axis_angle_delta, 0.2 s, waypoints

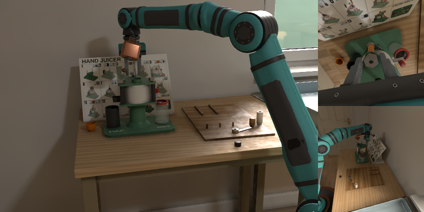R 753 432 224, 0 0 -100, -13 -99 0, 40. Camera -672 712 505, 92 -25 -29, -27 -96 -3

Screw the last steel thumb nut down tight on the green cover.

position: 0.0 0.0 0.0; rotation: -0.09 0.08 0.99 1.9
